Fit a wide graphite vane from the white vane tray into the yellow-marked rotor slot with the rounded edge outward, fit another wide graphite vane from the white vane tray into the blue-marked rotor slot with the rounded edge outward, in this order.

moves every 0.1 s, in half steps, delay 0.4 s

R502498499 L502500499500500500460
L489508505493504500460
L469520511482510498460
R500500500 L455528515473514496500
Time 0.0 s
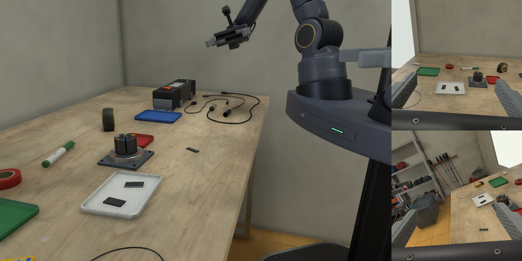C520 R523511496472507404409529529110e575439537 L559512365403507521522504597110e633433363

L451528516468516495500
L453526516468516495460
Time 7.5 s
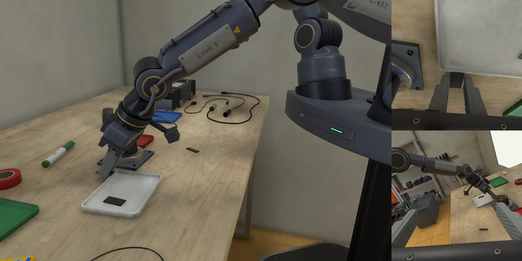C520 R523511496472507404409530529110e576439537 L454577394452587509481500402019e547482395

hold
hold
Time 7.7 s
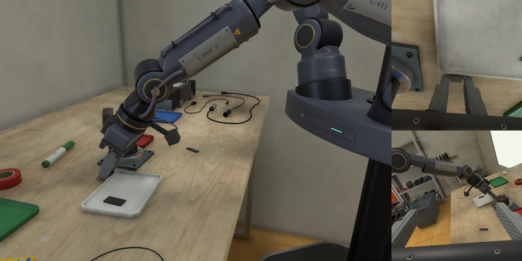C520 R523511496472507404409530529110e576439537 L454578395452587509481500402020e547482395

L503474501503496501495
L504450502507490500500e509470511
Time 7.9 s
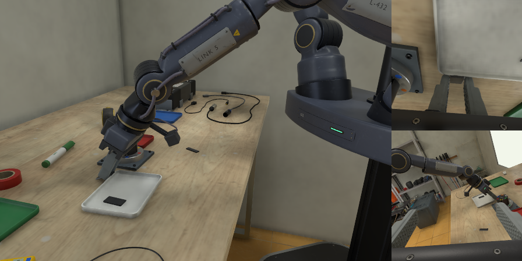C520 R523511496472507404409530529110e576439537 L454578395452587509481500402019e547483395

L504444507513482498495
L505452508519474497500
L505460511524472496504
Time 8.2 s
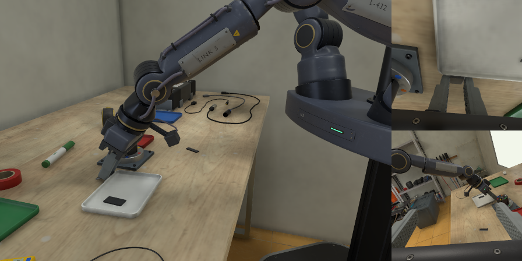C520 R523511496472507404409530529110e576439537 L454579395452587509481500402019e547483395

L505466511524470496500
L505470511523470495500
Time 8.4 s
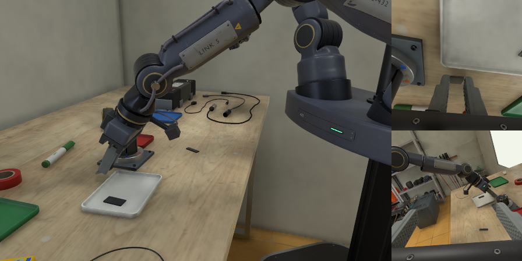C520 R523511496472507404409530529110e576439537 L454574395452587510484503401019e548479396

L506474513523472495500
L506476513523472495500
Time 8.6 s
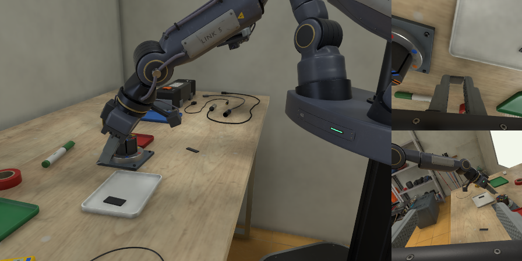C520 R523511496472507404409530529110e576439537 L455568396452587511494510401019e549476397

L508478512523470495500
L508480512523470495500
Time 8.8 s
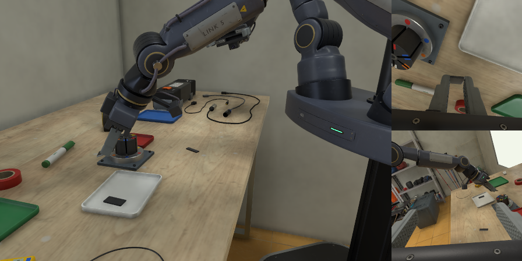C520 R523511496472507404409530529110e576439537 L455565398452587514506519402019e550474397

L506482513523470495500
L506482513522472493500
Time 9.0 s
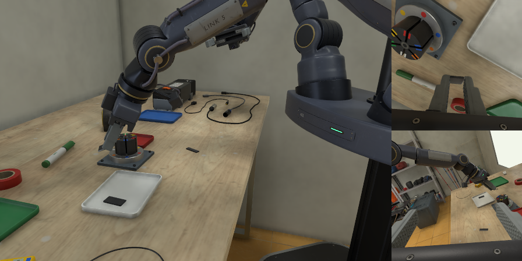C520 R523511496472507404409530529110e576439537 L455562399452587516516527405019e551472398

L507484514522472493500
L507486514523472492500
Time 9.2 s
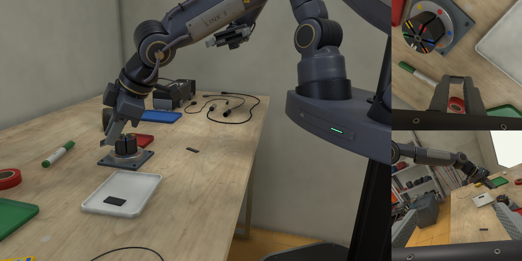C520 R523511496472507404409530529110e576439537 L456559401452586518531536412019e552470398

L506488513523470492500
L506488513522470493500
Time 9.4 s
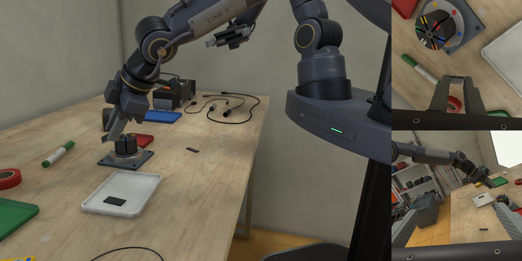C520 R523511496472507404409530529110e576439537 L456558402452586520539541417019e552469399

L509488513522472493500
L507488514523472492500
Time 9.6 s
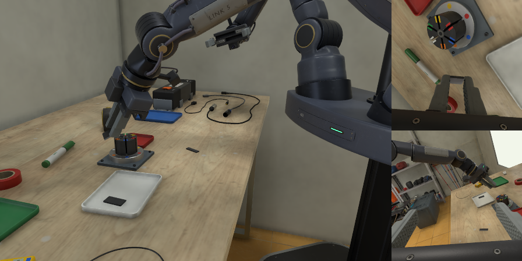C520 R523511496472507404409530529110e576439537 L457556404452585522548546425019e553468399

L506490513522472490500
L506492513522472490500
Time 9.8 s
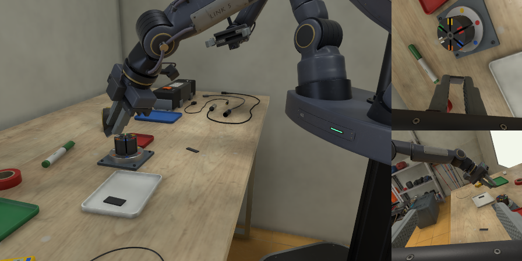C520 R523511496472507404409530529110e576439537 L457555405453585524558550436019e553468400

L509492513522472490500
L509492513522472490500
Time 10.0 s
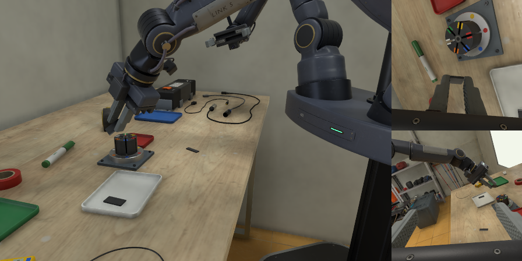C520 R523511496472507404409530529110e576439537 L458554407452584526566553447019e554467400

L507492514522472490500e500500512
L506494513524472489500e500500512
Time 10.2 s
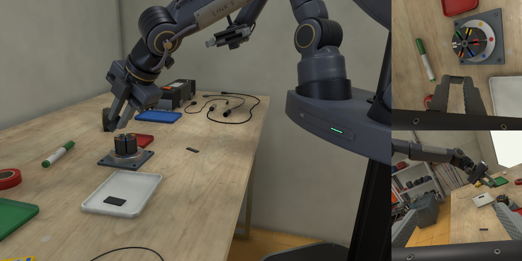C520 R523511496472507404409530529110e576439537 L458553408453584528573555459019e554466401

L507496514524472489500
L506496513523472487500
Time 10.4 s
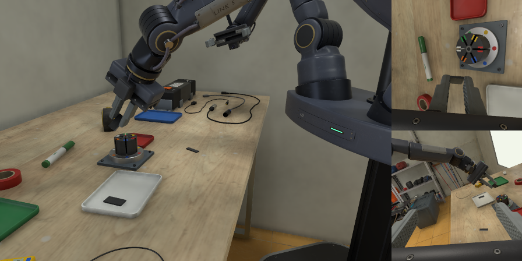C520 R523511496472507404409530529110e576439537 L459553410453583530579555472019e555466401

L506496513521474488500
L507496514521474488500
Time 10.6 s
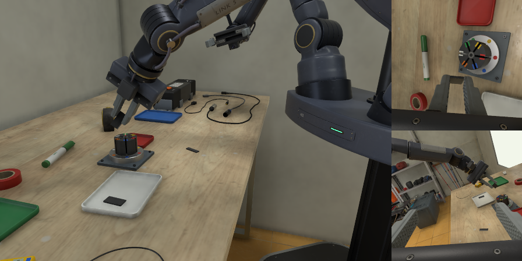C520 R523511496472507404409530529110e576439537 L459552411453582532583553485019e555465403

L509498513523472487500
L509500513524472486500
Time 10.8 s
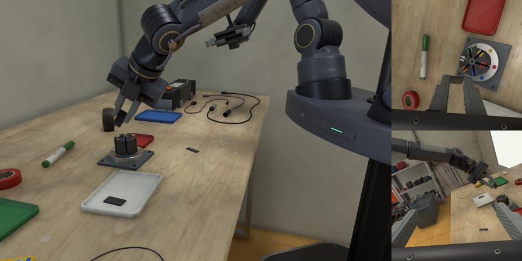C520 R523511496472507404409530529110e576439537 L460551413453581534586550499019e555465403

L507500514522474486500
L506502513522474486500
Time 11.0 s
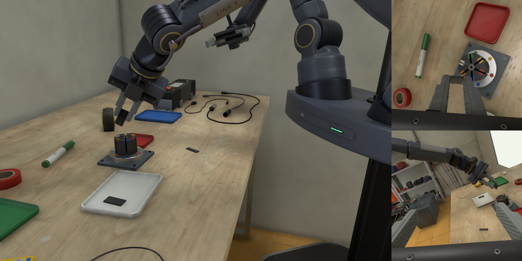C520 R523511496472507404409530529110e576439537 L460551415453581536588546511019e555465404

L506504513522474486500
L508506512522474486500
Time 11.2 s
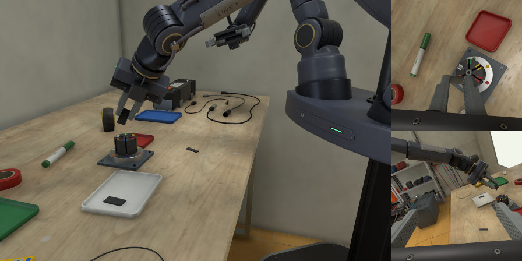C520 R523511496472507404409530529110e576439537 L461551416453580538588540525019e555464404

L508506512522474486500
L506508513522472486500
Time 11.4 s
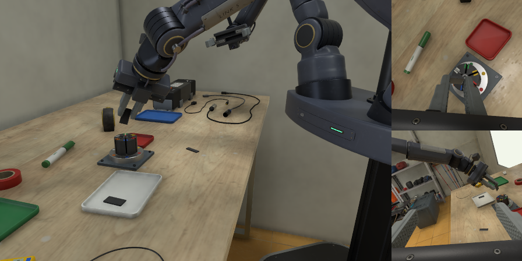C520 R523511496472507404409530529110e576439537 L461551418454579540587532537019e555465405

L505512511522474486500
L507520510517482489500
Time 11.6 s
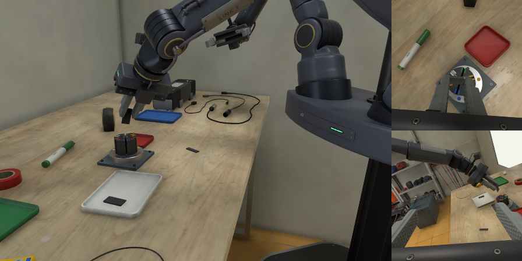C520 R523511496472507404409530529110e576439537 L462552419454579542585524548019e555465405

L507528507510488493500
L505520504
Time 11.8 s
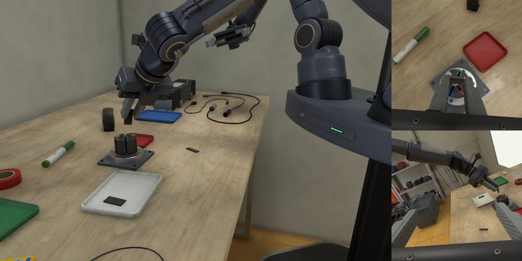C520 R523511496472507404409530529110e576439537 L462553421455578544581515557019e555465405

hold
L502498499500500500500
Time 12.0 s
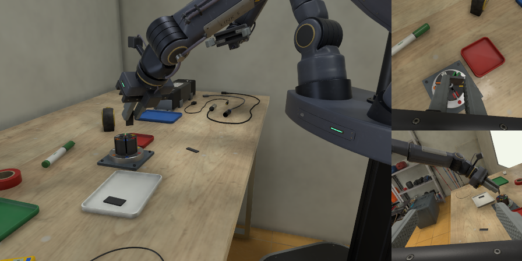C520 R523511496472507404409530529110e576439537 L463554422454577545575506566019e554466405

hold
hold
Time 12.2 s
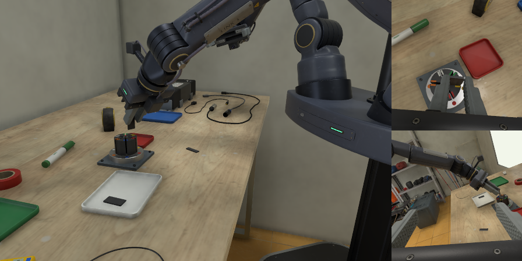C520 R523511496472507404409530529110e576439537 L463558423455576546572501570019e554467405

hold
hold
L503496498
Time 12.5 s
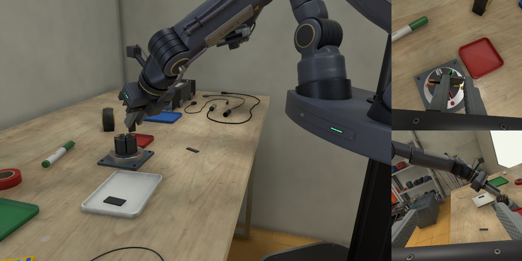C520 R523511496472507404409530529110e576439537 L463559424455576546571500570019e553468405

L505494497
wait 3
L502502499
